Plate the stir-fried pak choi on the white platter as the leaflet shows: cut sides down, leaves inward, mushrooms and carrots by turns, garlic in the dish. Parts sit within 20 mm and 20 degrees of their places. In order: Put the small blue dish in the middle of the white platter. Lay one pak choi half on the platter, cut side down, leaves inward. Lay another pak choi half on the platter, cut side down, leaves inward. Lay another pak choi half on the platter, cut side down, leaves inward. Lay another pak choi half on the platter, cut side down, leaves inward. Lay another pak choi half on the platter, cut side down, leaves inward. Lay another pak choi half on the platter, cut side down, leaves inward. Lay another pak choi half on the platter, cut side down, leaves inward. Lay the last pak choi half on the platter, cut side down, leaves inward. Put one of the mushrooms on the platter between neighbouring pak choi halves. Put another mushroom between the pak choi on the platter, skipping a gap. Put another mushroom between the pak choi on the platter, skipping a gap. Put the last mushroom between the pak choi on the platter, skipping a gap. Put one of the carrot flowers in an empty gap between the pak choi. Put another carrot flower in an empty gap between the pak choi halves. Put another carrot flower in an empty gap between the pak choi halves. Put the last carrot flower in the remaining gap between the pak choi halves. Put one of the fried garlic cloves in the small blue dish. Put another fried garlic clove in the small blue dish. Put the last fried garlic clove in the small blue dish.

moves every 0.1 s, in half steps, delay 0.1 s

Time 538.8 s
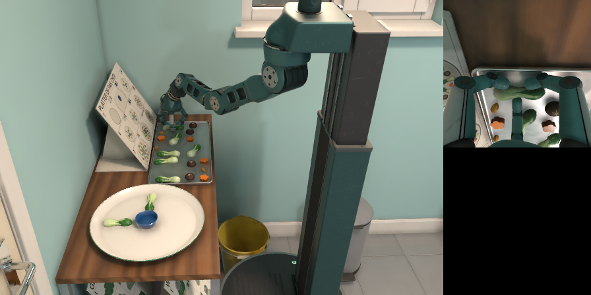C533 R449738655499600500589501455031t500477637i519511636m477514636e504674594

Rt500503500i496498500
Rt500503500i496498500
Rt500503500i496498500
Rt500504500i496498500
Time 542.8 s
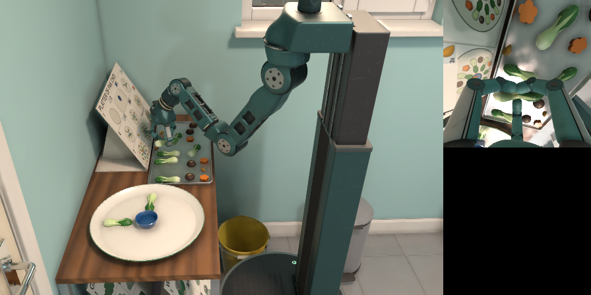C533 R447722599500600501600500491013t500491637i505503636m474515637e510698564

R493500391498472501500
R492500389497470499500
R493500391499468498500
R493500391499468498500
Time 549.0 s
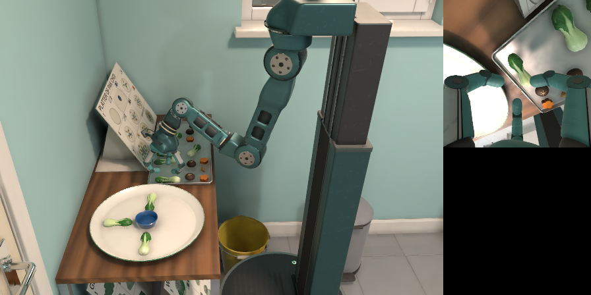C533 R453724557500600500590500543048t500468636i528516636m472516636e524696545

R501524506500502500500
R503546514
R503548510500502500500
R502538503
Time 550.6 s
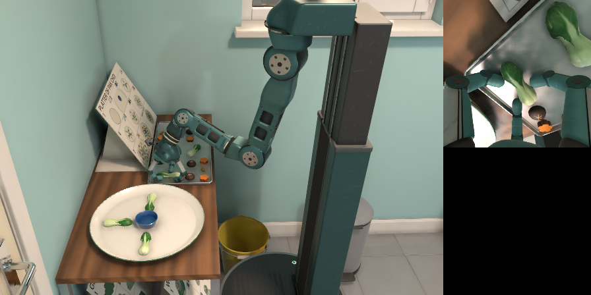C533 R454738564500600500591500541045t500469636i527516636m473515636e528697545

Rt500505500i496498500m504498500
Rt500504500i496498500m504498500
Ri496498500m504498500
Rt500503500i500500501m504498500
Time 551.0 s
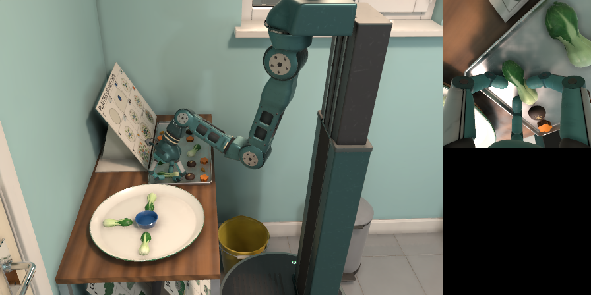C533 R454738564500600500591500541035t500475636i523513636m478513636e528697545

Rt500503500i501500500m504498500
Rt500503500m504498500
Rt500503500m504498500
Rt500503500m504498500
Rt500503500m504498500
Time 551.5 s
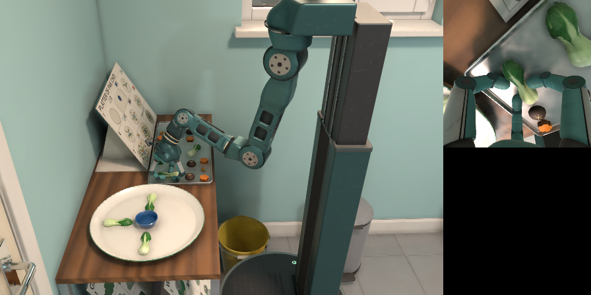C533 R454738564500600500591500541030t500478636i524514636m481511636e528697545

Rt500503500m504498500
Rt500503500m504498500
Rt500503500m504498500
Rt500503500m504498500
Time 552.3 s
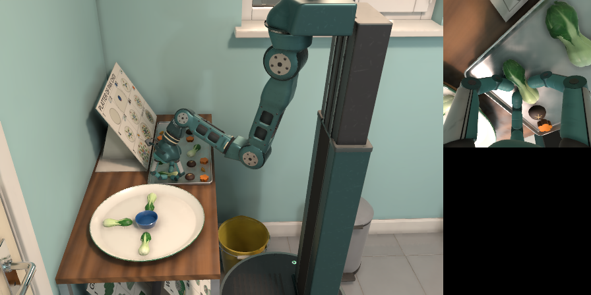C533 R454738564500600500591500541022t500485636i525514636m487507637e528697545

Rt500503500m505497500
Rt500504500i499500500m505497500
Rt500504500
Rt500504500m505497499
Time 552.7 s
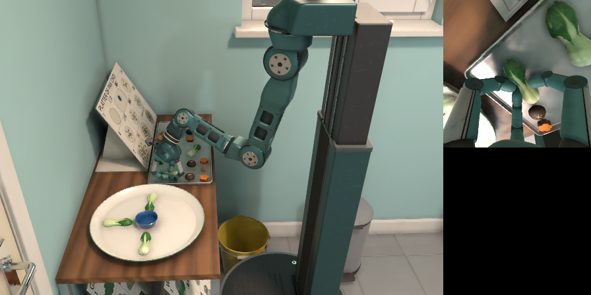C533 R454738564500600500591500541018t500489636i526515637m490506637e528697545

Rt500504500i499500500m505497499
Rt500499500m502499499
Rt500501498i496497498m504498497
Rt500502497i493496497m506497495
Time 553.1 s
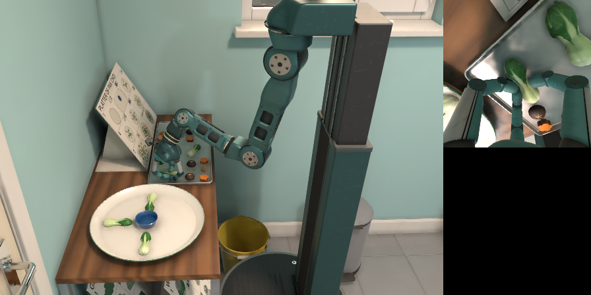C533 R454738564500600500591500541015t500492636i526515637m492504637e528697545

hold
Rt500501500i496498499m503498498
R500504500500500500500t500499500
hold
Rt500501499i495497498m504498497
Rt500503498i494496497m505497496
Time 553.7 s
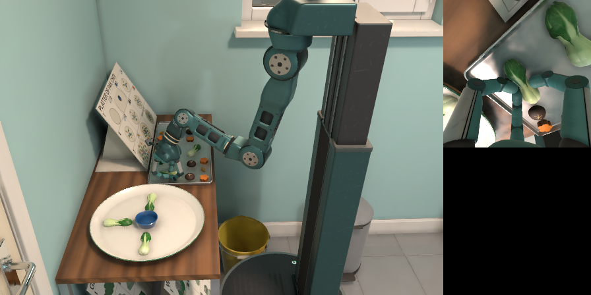C533 R454738564500600500591500541014t500493635i526515636m492504636e528697545

hold
Rt500502499
hold
hold
hold
Rt500499500i497498499m503499498
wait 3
Rt500502499i494497498m505497497
Rt500503499i494496498
hold
Rt500500501i496498499m503498498
Rt500501500i495497499
R500502500t500502499i494496498m505497497
R500496500
R500486500
R500466500
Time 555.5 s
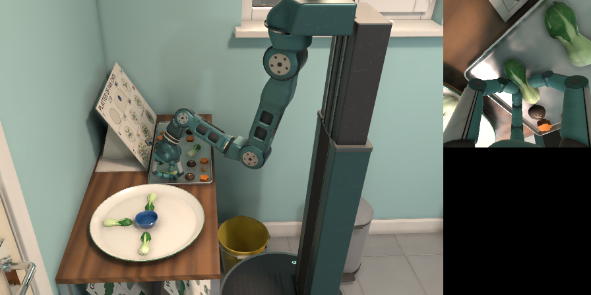C533 R454737564500600500591500541014t500493635i526515637m492504636e528697545

R500450500
R500436500
R500434500
R500458500
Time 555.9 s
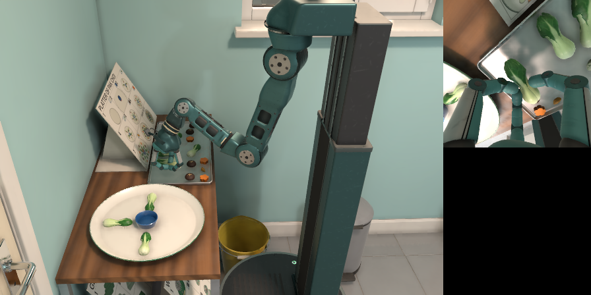C533 R454726564500600500591500541014t500493635i526515637m492504636e525696546

hold
R499498498
hold
R500500496
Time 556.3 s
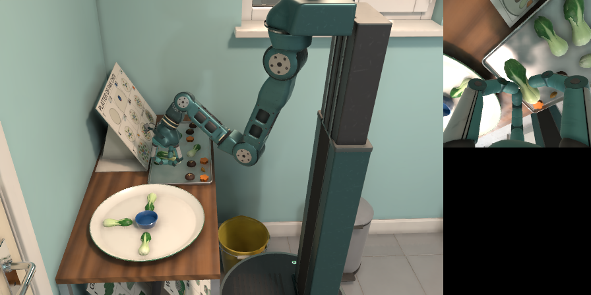C533 R454722564500600500591500541014t500493635i526515637m492504636e523696547

R506500474
R511500446500498500500
R516500419500496500500
R520500406500494500500
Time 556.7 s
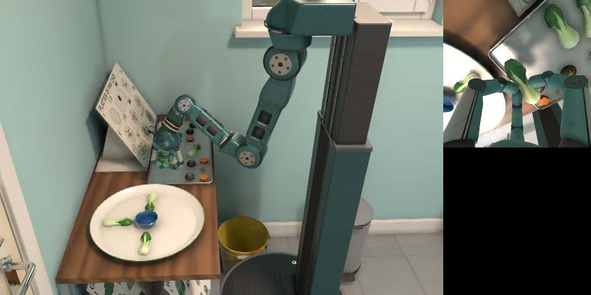C533 R456722556500600500591500542014t500493635i526515637m492504636e525697545

R521500399500492500500
R521500399500490500500
R522500398500490500500
R522502398497490499500
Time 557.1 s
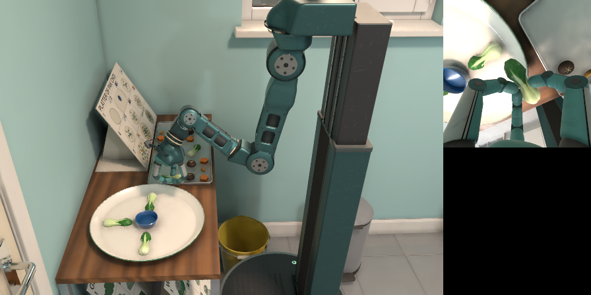C533 R460722535500600501588500548014t500493635i526515637m492504636e532698539

R521502399497490499500
R519502400498490501500
R519514404498490501500
R519530411500490500500
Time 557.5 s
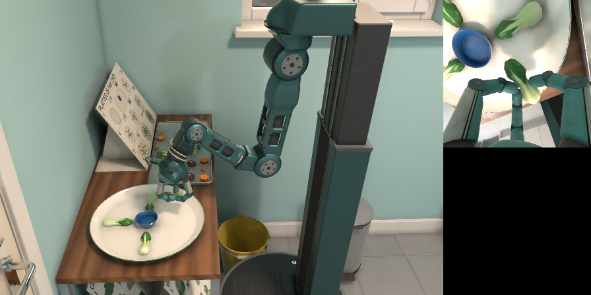C533 R465723513499600501584500554014t500493635i526515637m492504636e535699535

R513546442499494498500
R506554474
R502548492
R502534499
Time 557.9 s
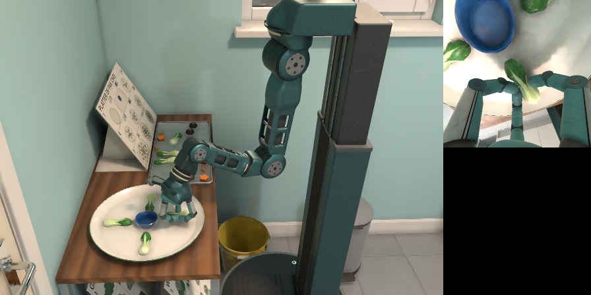C533 R467733502501600501582499557014t500493635i526515637m492504636e538699535

R501520502
R498510501t500501499m505497496
Rt500495500i495497498m500500498
Rt500485501i498499499m489506500
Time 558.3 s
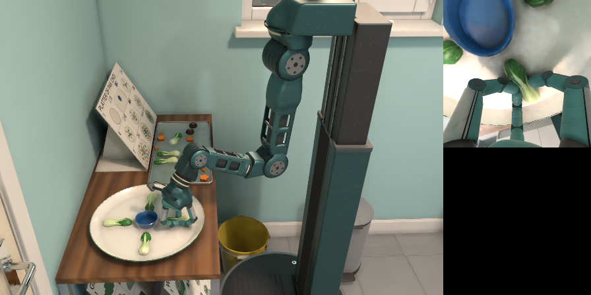C533 R467737502500600500582499557014t500493635i526515637m492504636e540699535

R500500500t500480502i499500500m483510500
Rt500482502m482510501
Rt500489500i501501500m489506500
Rt500495500
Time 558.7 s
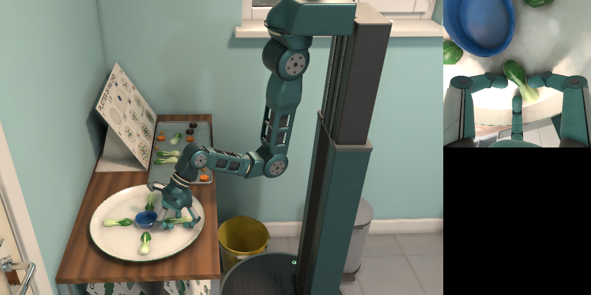C533 R467737502500600500582500557039t500473637i525514636m476514636e540699535

Rt500499499
hold
hold
R500482500
R500462504
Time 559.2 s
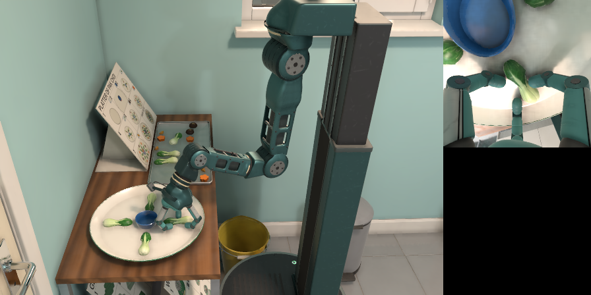C533 R468737502500600500582500557043t500470636i526515636m474515636e540699535

R496440521
R492432543500502500500t500497500i502501500m498501500
R487450574500506500500
R483478599500508500500
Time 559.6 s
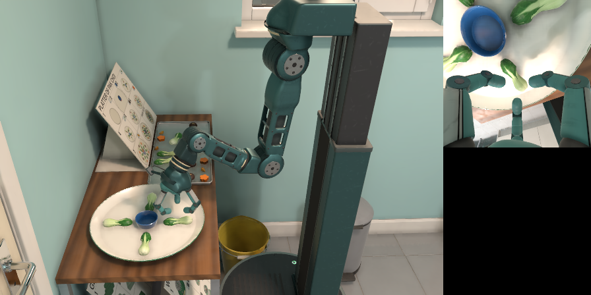C533 R466724508499600500583501556045t500469636i527515636m473516636e537699535

R482494609502508499500
R480498610502510499500
R480500610502510499500
R481500612502508499500
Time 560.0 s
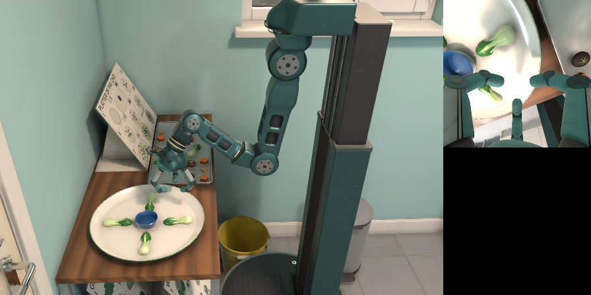C533 R462722532500600500586500550048t500467636i528516636m472516636e535699537

R481500612502506499500
R480500610500506500500
R481500612501506502500
R483500611
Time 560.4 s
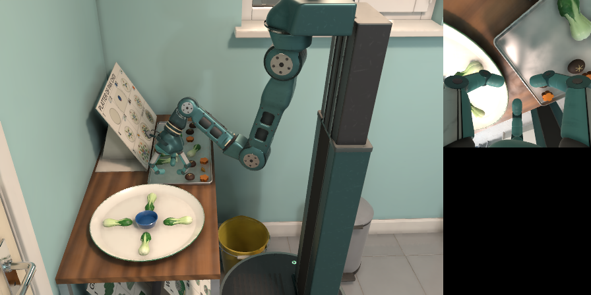C533 R458723556500600499589500546048t500467636i528516636m472516636e528697543

R483500611
R480502610502498499500
R480504610
R481506608502496499500
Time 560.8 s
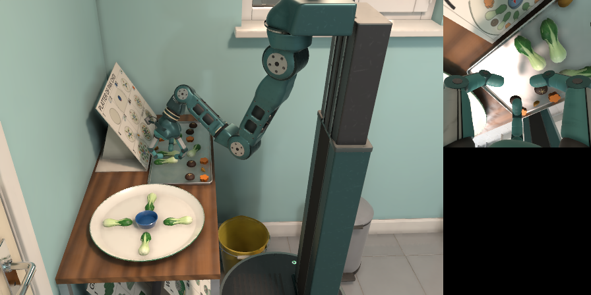C533 R453723580500600499589500546048t500467636i528516636m472516636e520694553

R484508594503494501500
R487506574
R494504542501498502500
hold
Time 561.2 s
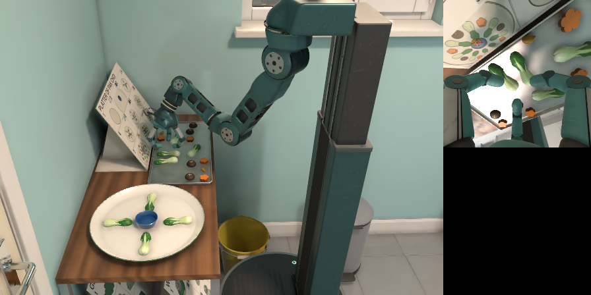C533 R450724599500600500587500549048t500467636i528516636m472516636e513688565

hold
hold
hold
hold
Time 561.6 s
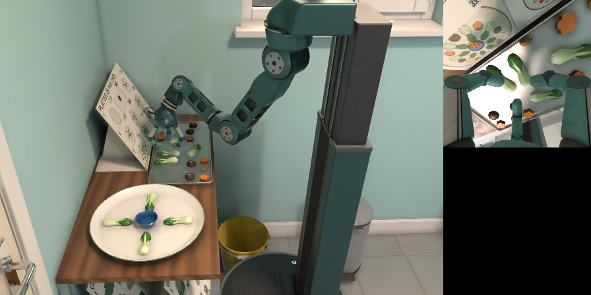C533 R450724599499600500587500549048t500467636i528516636m472516636e512687566

R499526503500502500500
R500552504499506498500
R501554502
R500540500
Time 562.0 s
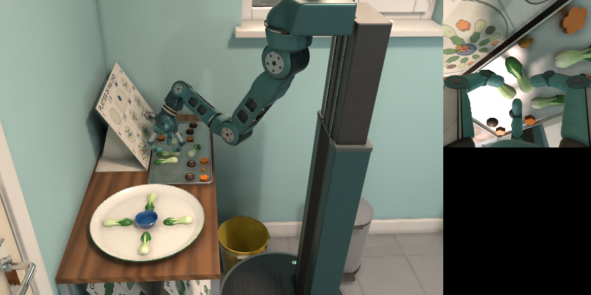C533 R450731600500600499588500547048t500467636i528516636m472516636e513688566

R502526499
R501516502
R500512509
R500512516
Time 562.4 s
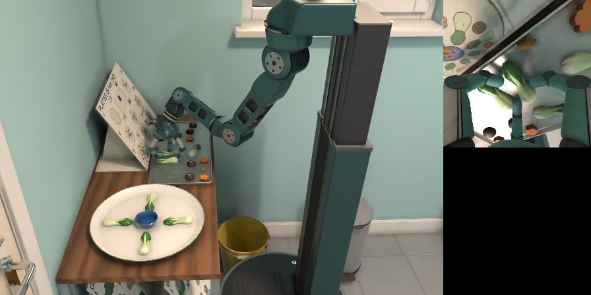C533 R450737600500600500588500547048t500467636i528516636m472516636e514689565

R501510513
hold
Rt500500501m500500501
Rt500503501i499499501m502499501
Rt500505501i497498501m504498501
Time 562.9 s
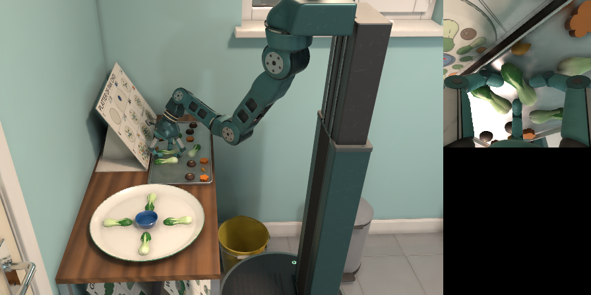C533 R450738602500600500588500547047t500467636i527516636m472516636e514688566

hold
R500504500t500505500i496498500m504498500
Rt500504500i496498500m504498500
Rt500504500i496498500m504498500
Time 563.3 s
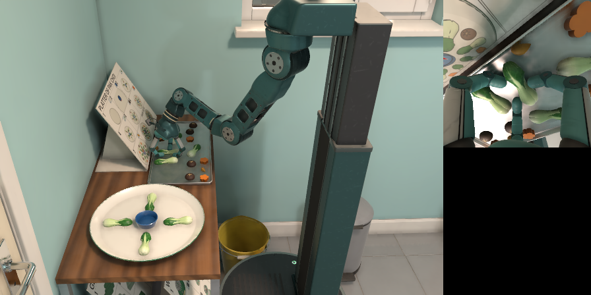C533 R450738602500600500588500547039t500473636i524514636m476514636e514688566

Ri496498500m504498500
Rt500503500i501500500m504498500
Rt500503500m504498500
Rt500504500m504498500
